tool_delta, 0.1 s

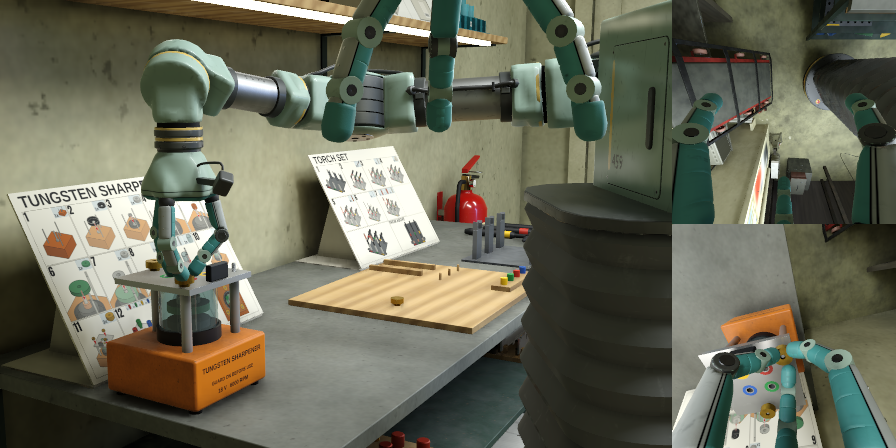R -195 211 968, 0 100 0, -97 0 -26, 16, tips 0 -14 144, 17 2 145, -11 13 145. L 74 11 488, 0 100 0, 2 0 100, 142, tips 0 82 147, 71 -41 147, -71 -41 147. Base. Camera 397, 0 16 99, 100 0 0

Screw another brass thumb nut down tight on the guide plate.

R501500502500501501514t500489504i502509502m491498502 L500500500500500500500 B500500500
